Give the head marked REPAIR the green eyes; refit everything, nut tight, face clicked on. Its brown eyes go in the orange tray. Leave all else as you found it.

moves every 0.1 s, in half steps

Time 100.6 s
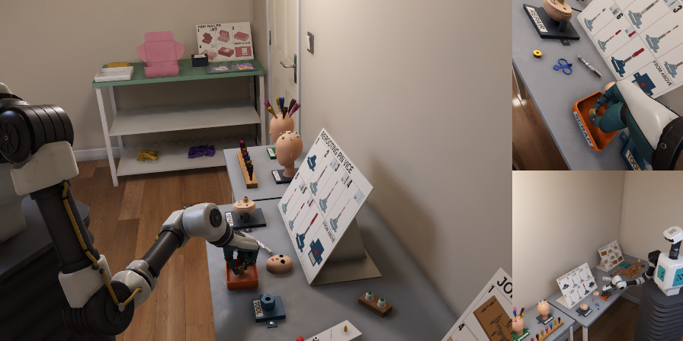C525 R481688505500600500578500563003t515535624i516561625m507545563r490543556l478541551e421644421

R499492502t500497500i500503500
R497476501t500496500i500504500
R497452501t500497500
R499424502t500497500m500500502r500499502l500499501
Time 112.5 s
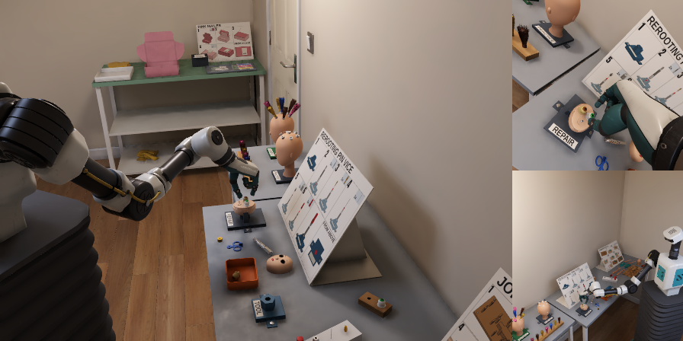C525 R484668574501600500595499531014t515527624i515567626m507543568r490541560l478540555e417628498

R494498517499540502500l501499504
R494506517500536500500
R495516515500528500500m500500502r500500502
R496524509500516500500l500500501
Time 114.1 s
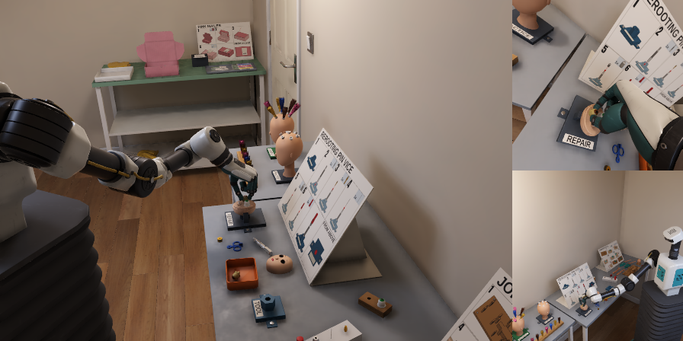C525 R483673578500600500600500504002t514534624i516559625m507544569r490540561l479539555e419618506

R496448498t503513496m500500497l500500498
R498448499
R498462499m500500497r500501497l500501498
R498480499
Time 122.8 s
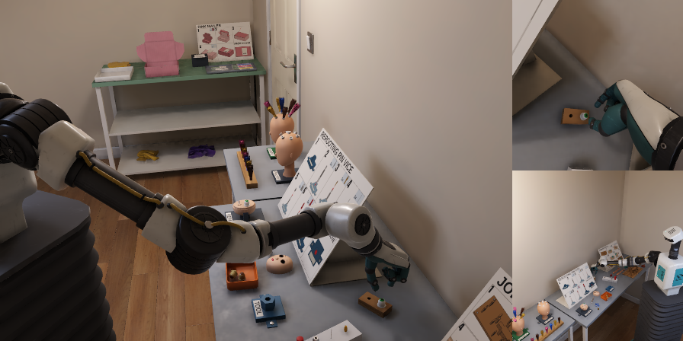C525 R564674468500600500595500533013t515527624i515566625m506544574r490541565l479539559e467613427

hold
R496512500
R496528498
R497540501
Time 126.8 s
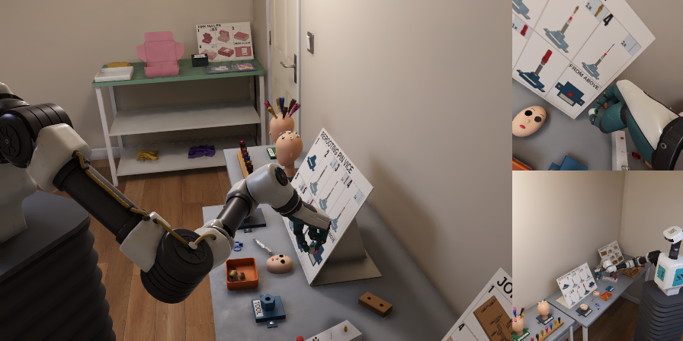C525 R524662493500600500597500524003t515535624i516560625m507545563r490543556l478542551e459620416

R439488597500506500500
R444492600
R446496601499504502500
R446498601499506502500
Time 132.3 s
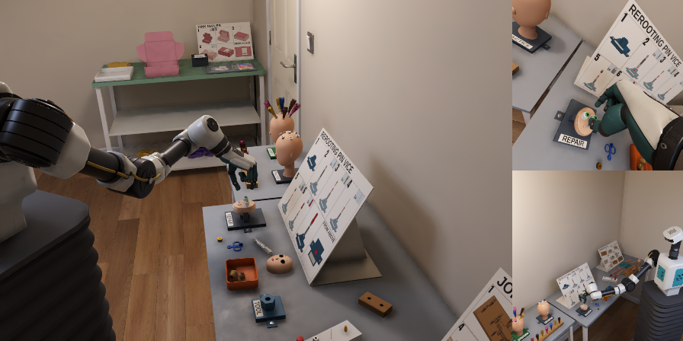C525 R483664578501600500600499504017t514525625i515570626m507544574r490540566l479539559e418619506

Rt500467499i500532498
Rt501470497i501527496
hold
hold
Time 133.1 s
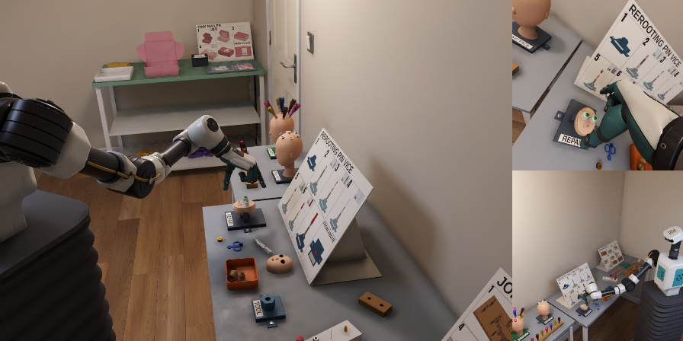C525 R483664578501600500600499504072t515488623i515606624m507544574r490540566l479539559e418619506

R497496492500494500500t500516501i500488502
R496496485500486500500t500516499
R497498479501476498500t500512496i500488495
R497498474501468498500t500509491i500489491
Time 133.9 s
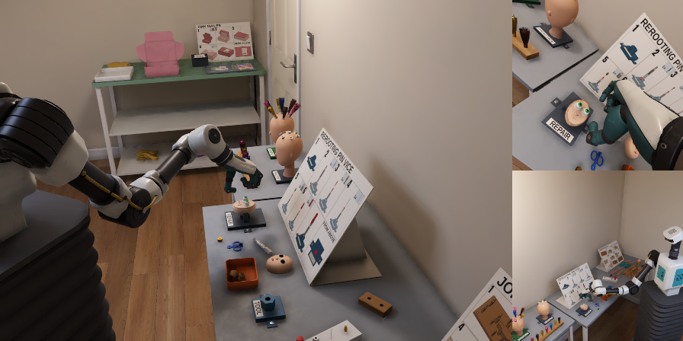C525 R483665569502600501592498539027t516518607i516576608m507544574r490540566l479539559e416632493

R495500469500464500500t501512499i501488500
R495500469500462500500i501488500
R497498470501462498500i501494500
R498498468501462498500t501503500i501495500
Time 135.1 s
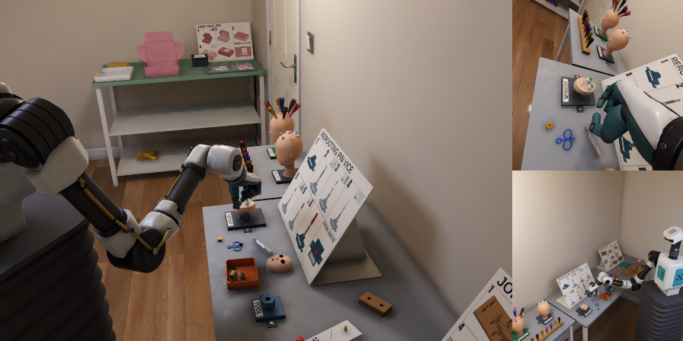C525 R482666550502600504535496594004t518533606i518559607m507544574r490540566l479539559e429643464

R496498471500462500500t500499500i500500501m499500501r501500500l500501500
R496500476500464500500t500503499i500498499m499500500r500500499l500500499
R498500481502464501500t500501501i500502501m500500501r500500501l500500501
R498502481502464501500t500501501i500502500
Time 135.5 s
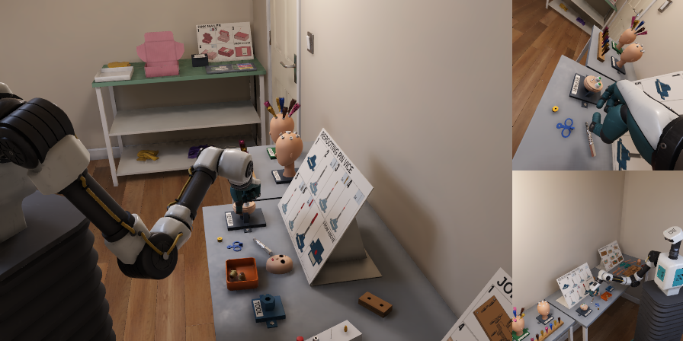C525 R481667544500600505509495599002t518534605i518558607m506544574r490540566l478539559e437641456

R498520477500470500500
R497542470500480500500
R496562476500490500500
R497576488
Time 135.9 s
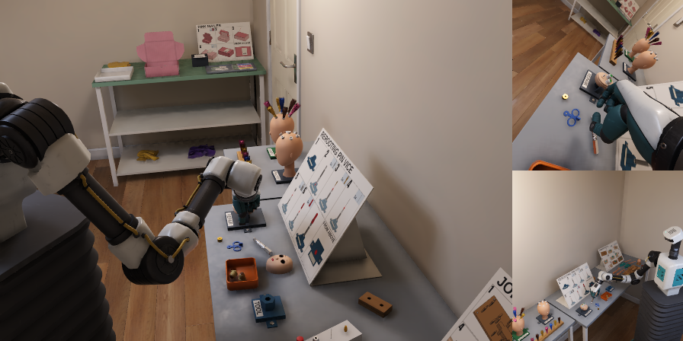C525 R481675539500600505493495600003t518534606i518560608m506544574r490540566l478539560e440640449

R496568498
R497550501
R499524502
hold
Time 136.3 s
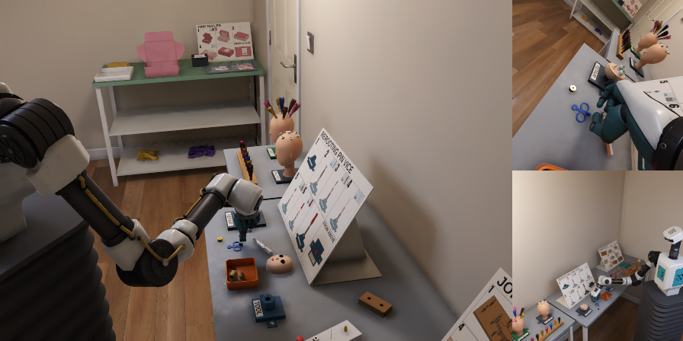C525 R481686539500600505493495600003t518534606i518560608m506544574r490540566l478539560e437641450

R498498499
hold
hold
R497514501500506500500
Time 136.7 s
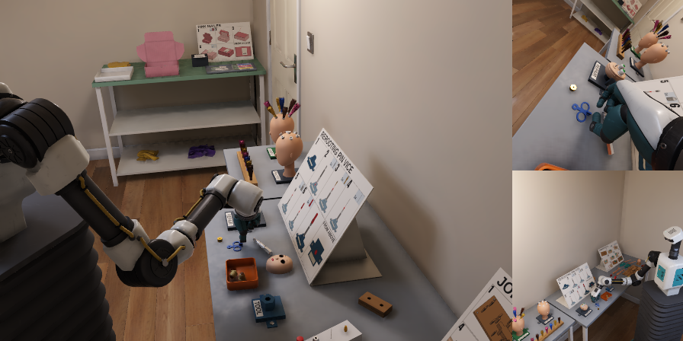C525 R481687539500600505493495600003t518534606i518560608m506544574r490540566l478539560e437642450

R497530501500510500500
R496534500
R498524499t500505500i500495500
R498514499
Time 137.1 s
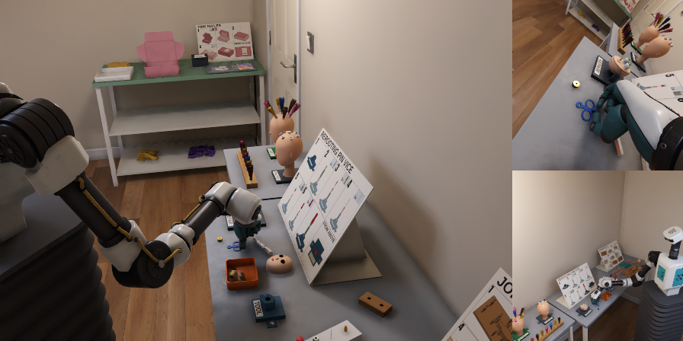C525 R481692539500600505497495600003t518534607i518560608m506544574r490540566l478539560e434643451

Ri500495500
R497498501i501495500
Ri500497500
R498498499t500498499i500499499r500500499
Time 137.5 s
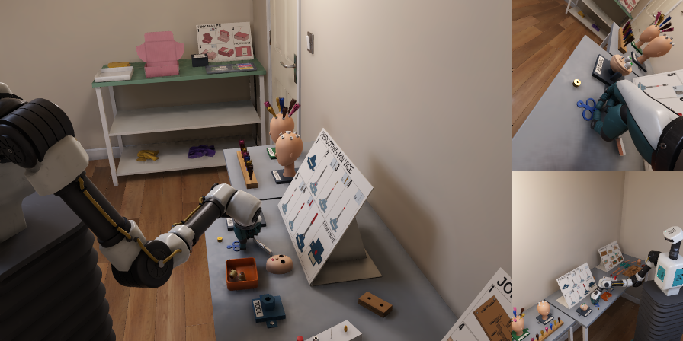C525 R481694539500600505497495600000t518538607i519554608m506544574r490540566l478539560e434643451

Rt500501497i500497497m500500497r500500497l501500498
Rt501503497i501496497
Ri501497498m500500497r500500497l501501497
R497494501t501504499i501496499m500500497r500500497l501500497
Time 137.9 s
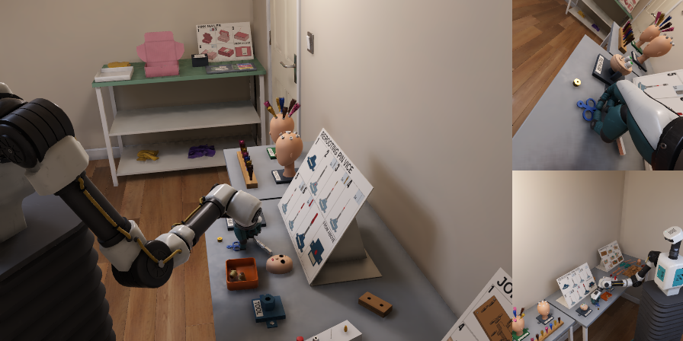C525 R481694539500600505497495600000t518538605i519553607m507544571r490540563l479540557e434643451

R497478501m500500497r500500497
R497458501m500500497r500500497l500500498
R498438499t500505498i500496498m500500497r500500497l500500498
R498424499m500500497l500500498
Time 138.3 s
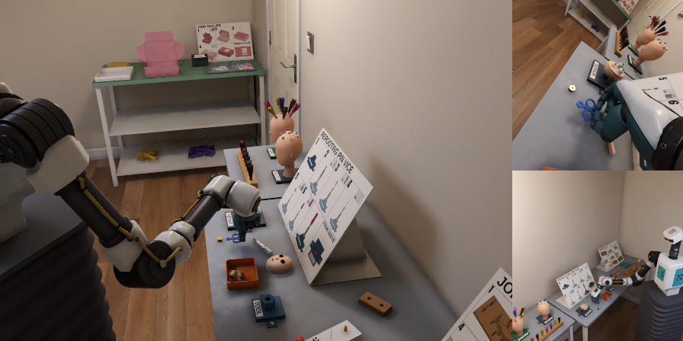C525 R481685539500600505497495600000t518538606i519553608m507544567r490540560l479540554e435642450

R498420499m500500497r500501497l500501498
R498424499
R497438501i501495498m500500497l500501498
R497456501
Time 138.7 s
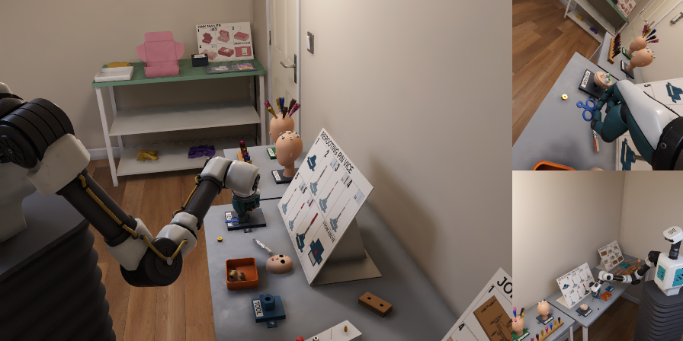C525 R481671539500600505497495600000t518538606i519553608m507544564r490541557l479541552e439640449

R497476501500502500500m500501498r499501499l500501499
hold
R498496499500500500500
Rr500502499
hold
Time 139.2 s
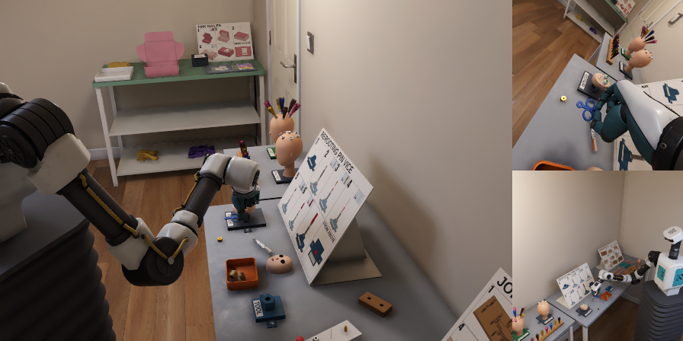C525 R481670539500600505498495600000t518538606i519553608m507545562r490542556l478542551e440640449

R501498512
R504498533503500499500
R507498559
R511496579503498499500
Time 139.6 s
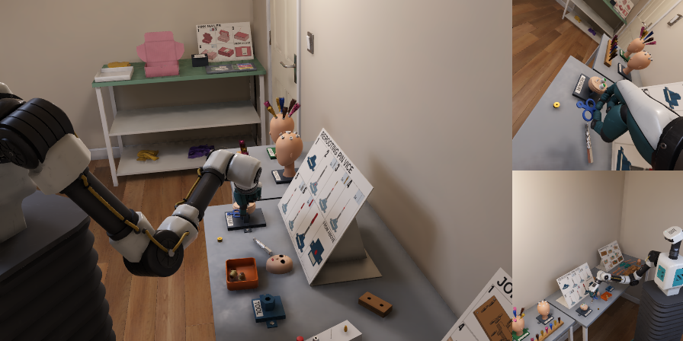C525 R483670548500600506498494600000t518538606i519553608m507545562r490543556l478542551e439639456

R513496591505498498500
R514496594505498498500
R515496592505498498500
R514494589
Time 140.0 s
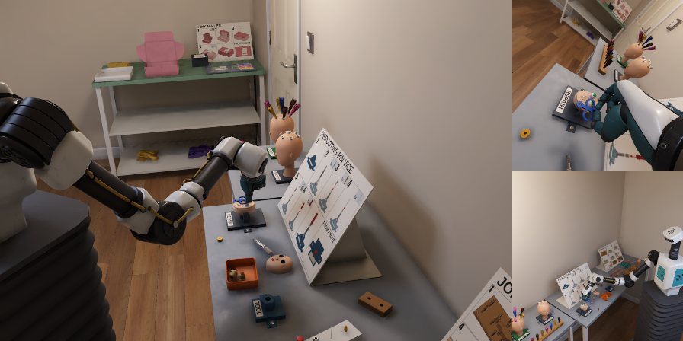C525 R486670567500600509496491599000t518538606i519553608m507545562r490543556l478542551e438633476

R510500571504500497500
R507512546504500497500
R502516519
R499506506
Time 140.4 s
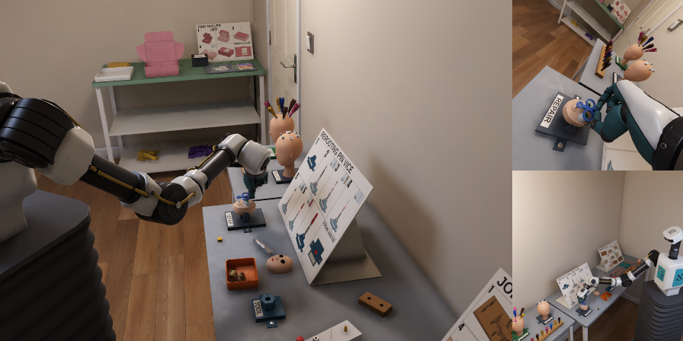C525 R488672576501599511496490599000t518538606i519553608m507545562r490543556l478542551e439627487

R497498501
hold
hold
R498502499
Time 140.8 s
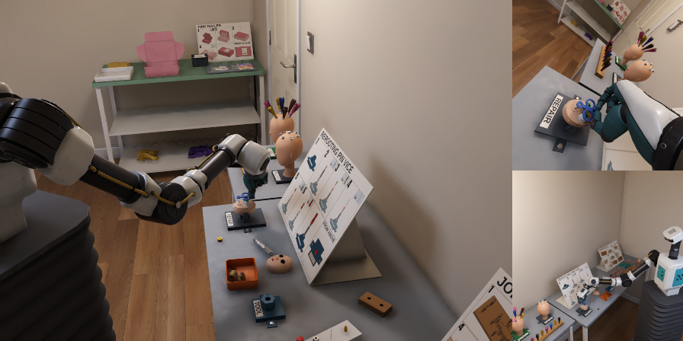C525 R488673576501599511496489599000t518538606i519553608m507545562r490543556l478542551e438627487

R498510499
R496512498
R496508498
R496508498
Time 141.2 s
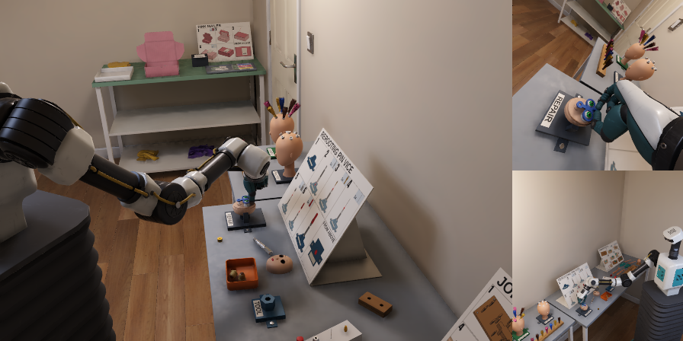C525 R488676576501599511496489599000t518538606i519553608m507545562r490543556l478542551e438627487

R498508499
R498506499
R498506499
hold
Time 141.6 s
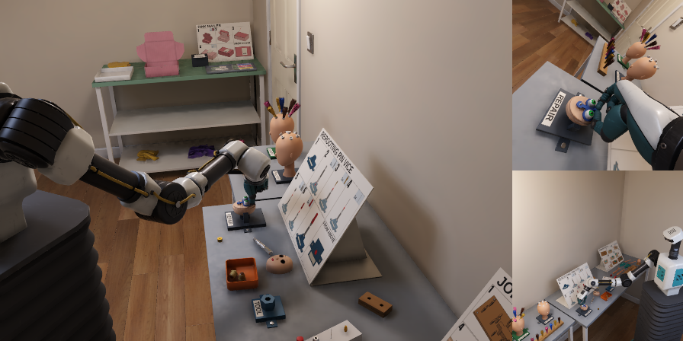C525 R488678576501599511496489599000t518538606i519553608m507545562r490543556l478542551e438626487

hold
hold
Rt501504499i501496497
R498494499t500501500i500498499
Rt500499500i500501500
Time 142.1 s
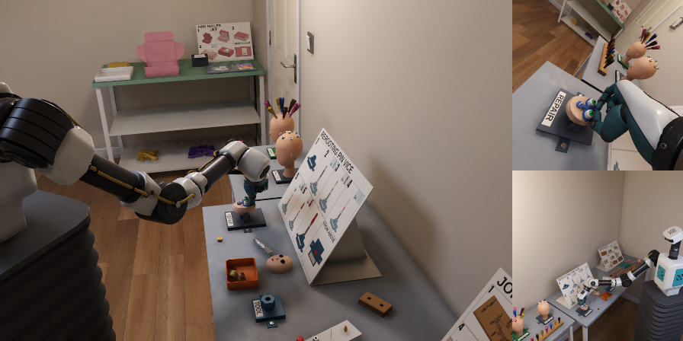C525 R488678576501599511496489599000t518538606i519553608m507545562r490543556l478542551e438626487

R496490498t500497499i500503500
R497476496t500495501i500505500
R493462492t500498500m500499502r500499502l500499501
R476462472500496500500t500493500i499509500m500499505r500498504
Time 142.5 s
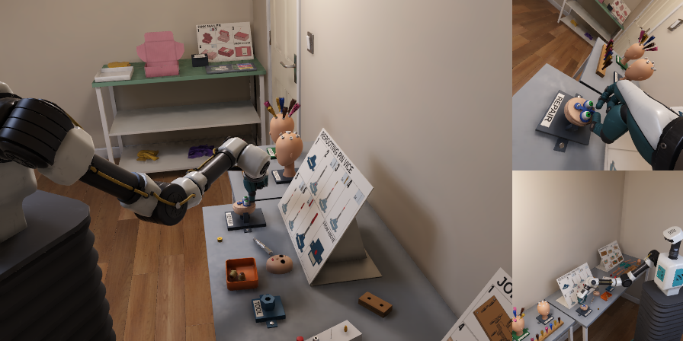C525 R488674575501599511496489599002t518534607i519557608m507545563r490543556l478542551e438627486

R456474449497494501500t500494500i499509500m500499506r500499503l501497503
R444486432496492500500t500494500i499508500m500500506r500499506l501499505
R439494428496492500500i499504500m500500506r500499505l500500504
R439498425495490502500m500500505r500499505l500500503
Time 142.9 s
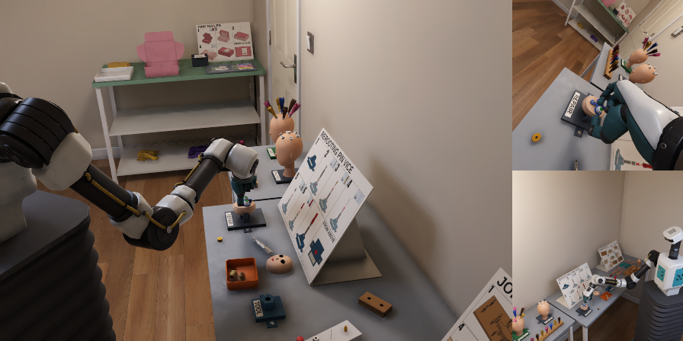C525 R478671563501600509491491599012t517528606i518566608m507544570r490541563l479540556e433637474

R438502427495490502500r500499503l500500502
R442512432495492502500m500500502r500500502
R448528439495494502500l500500502
R467550459497496501500
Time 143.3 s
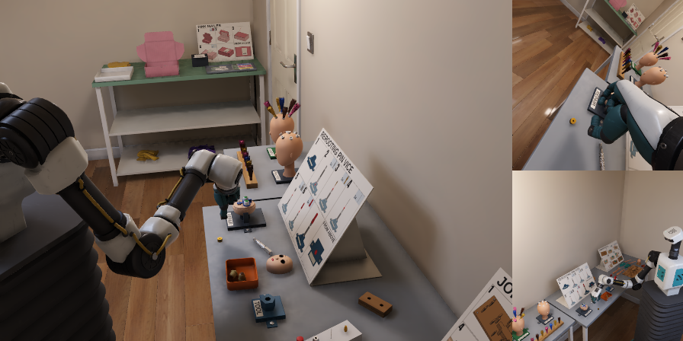C525 R466674549500600506486494599013t518527606i517567608m507543574r490540566l478539558e427644460

R484564483
R495560496l501500501
R497542501
R497520501
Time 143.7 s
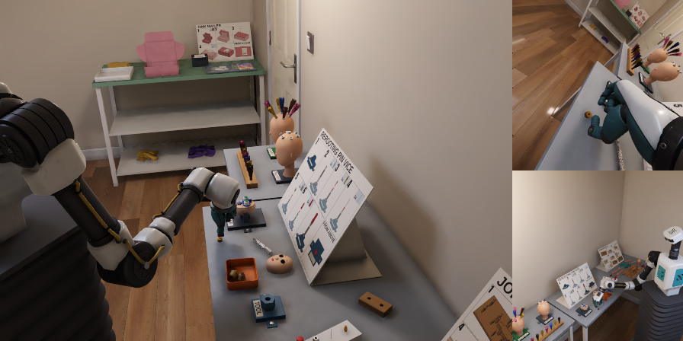C525 R464686547500600505485495599013t518527606i517567608m507544574r490540566l479539560e424646457

hold
hold
R498510499
R500524500
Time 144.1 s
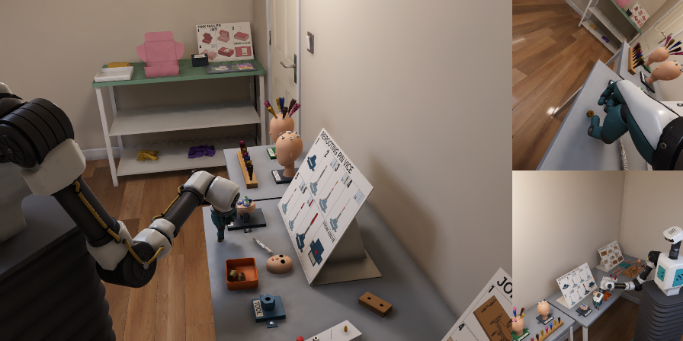C525 R464688547500600505485495599013t518527606i517567608m507544574r490540566l479539560e424646457

R500532500
R499528502
R497522501500498500500
R497514501
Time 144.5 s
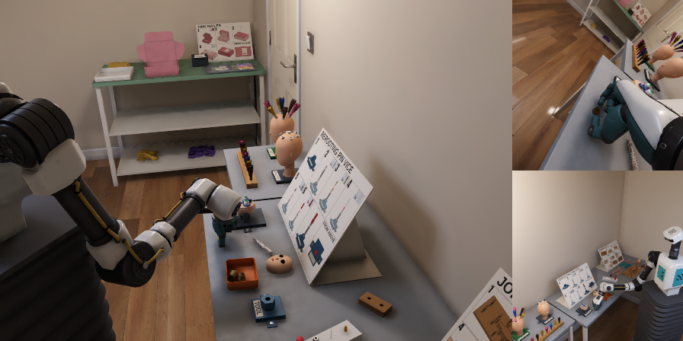C525 R465694547499600505484495599013t518527606i517567608m507544574r490540566l479539560e424646457

R498506499500500500500
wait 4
R498500499
hold
hold
Rt500504501i501495500
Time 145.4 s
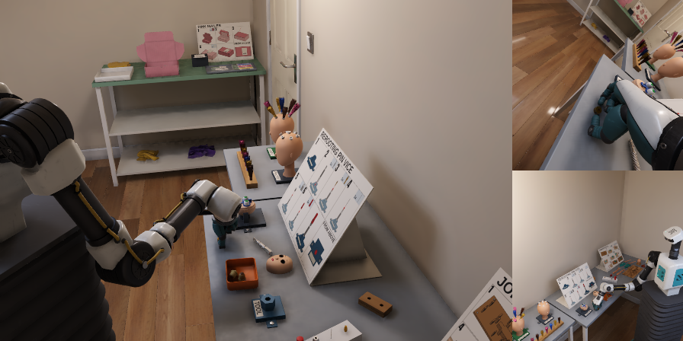C525 R465695547499600505484495599012t518528606i517567608m507544574r490540566l479539560e424646457

hold
Ri500495500
Rt500503500i500495500
Ri500496500
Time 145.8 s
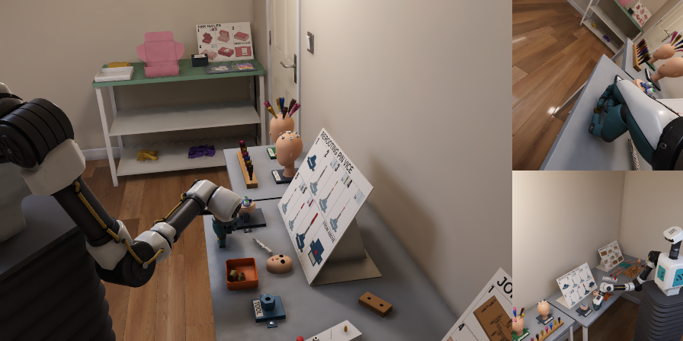C525 R465695547499600505484495599006t517531606i518561608m507543574r490540566l479539560e424646457

Rt500502500
Rt500500501
Rt500500499i500497498m500500499l500500499
Rt501503498i501495497m500500497r500500497l500500497
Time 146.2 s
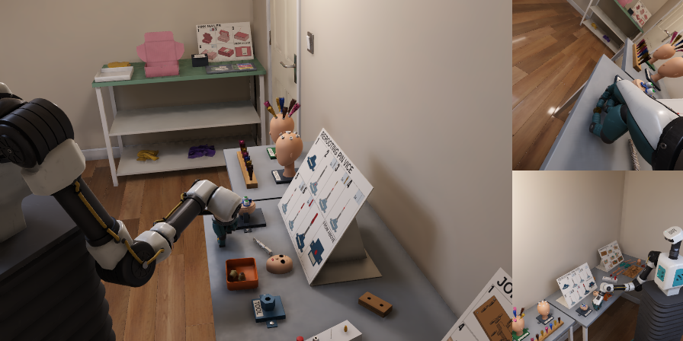C525 R465695547499600505484495599004t517533606i518559608m507543574r490540566l479539560e424646457

hold
Rt501504499i501496499m500500497r500500497
R497492501t500503499m500500497r500500497l501501498
R497484501m500500497l501501498
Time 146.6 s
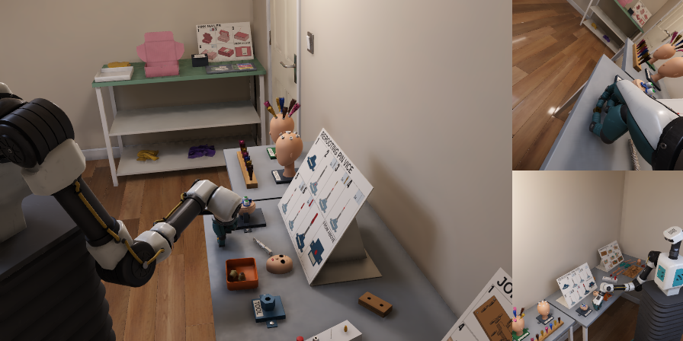C525 R465695547499600505484495599002t518534606i519558608m507544569r490540562l479540556e424646457

R499468502i501495498m500500497r500500497l501501498
R500454500m500500497r500500497l500500498
R498440499
R496430498m500500497r500501497l500500498
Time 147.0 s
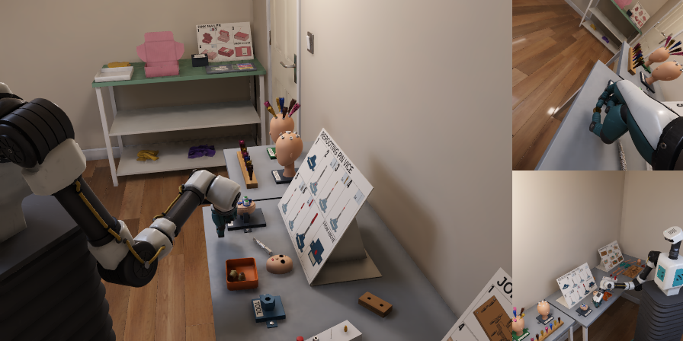C525 R465685547499600505484495599002t518534606i519558608m507544566r490540559l479540554e425645457

R497428501
R497432501
R498446499m500501498r499501499l500501498
R498462499
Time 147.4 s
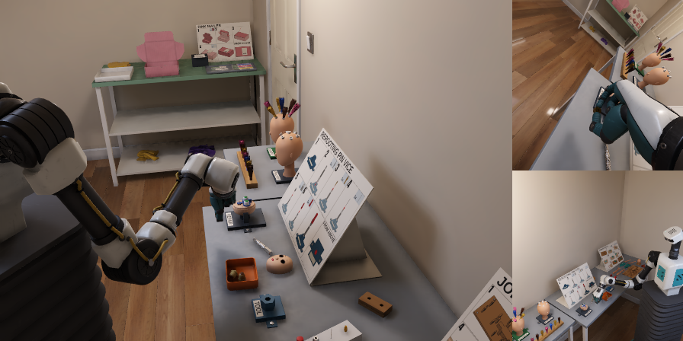C525 R465673547500600505484495599002t518534606i519558608m507544563r490542557l479541552e427645457

R498480499
Rr500501499
hold
hold
R506498519
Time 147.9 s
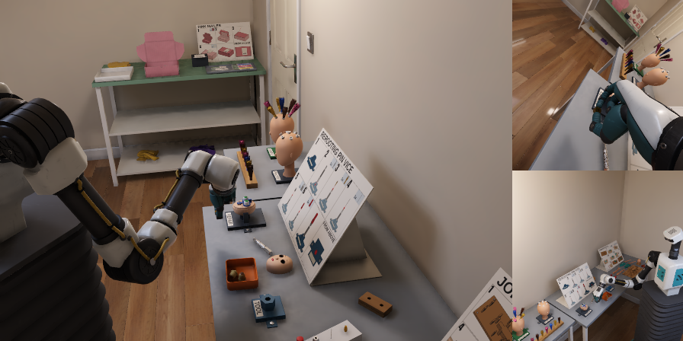C525 R465672547499600505484495599002t518534606i519558608m507545563r490542556l478541551e428644458

R516496537
R525496554501500498500
R532496567
R536496573
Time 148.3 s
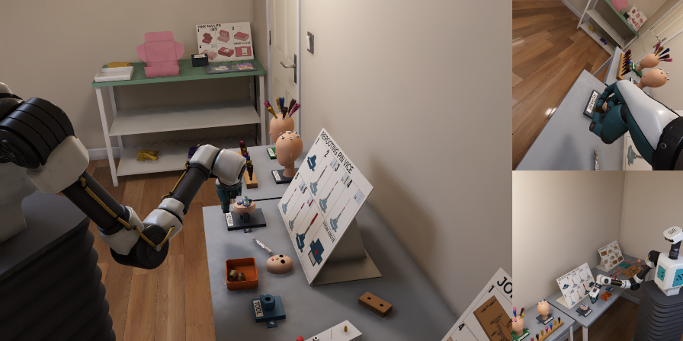C525 R470672557500600506484494599002t518534606i519558608m507545563r490542556l478541551e430641469

R536496573501500498500
R533496569502500496500
R529496563
R519506543
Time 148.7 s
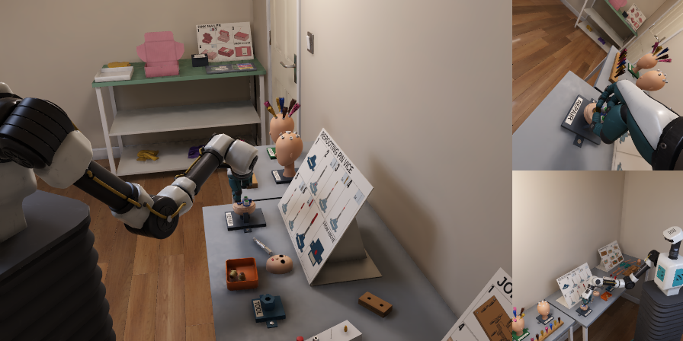C525 R477672572500600506484494599002t518534606i519558608m507545563r490542556l478541551e434631484

R510514520
R502512505
hold
hold
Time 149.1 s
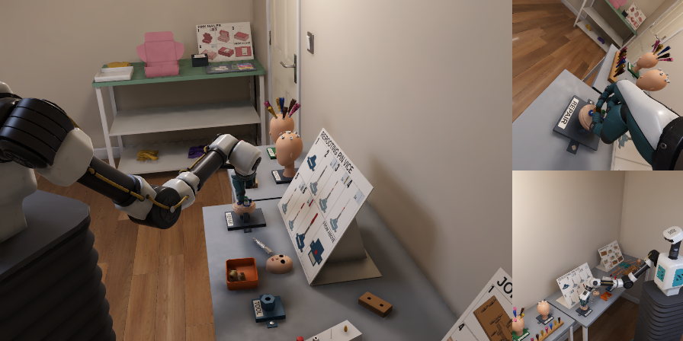C525 R479674574501600506484494599002t518534606i519558608m507545563r490542556l478541551e434629487

hold
R498504499
R498508499502500501500
R498510499
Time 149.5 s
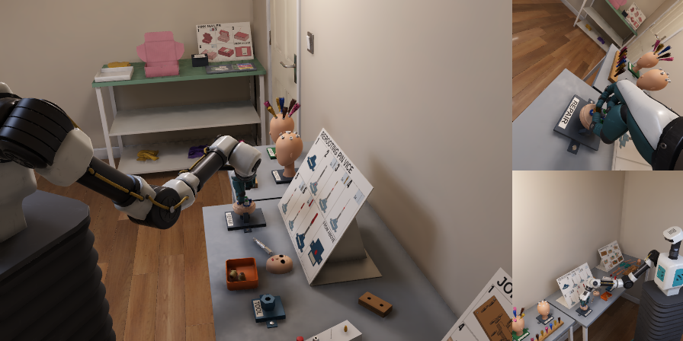C525 R479675574501600506484494599002t518534606i519558608m507545563r490542556l478541551e434629487

R498508499
R498506499
R496504498
hold
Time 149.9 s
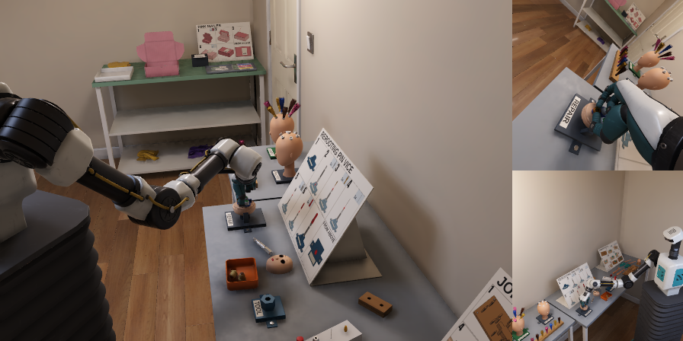C525 R479678574500600507484493598002t518534606i519558608m507545563r490542556l478541551e435629487

R498496499
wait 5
R498494499
hold
hold
Rt501505498m500500501r500500501
Rt500500499i500502499m500500502l500500501
Rt500498500i500505500m500500503r500499502l500499502
Rt498498500i503504500r500499502
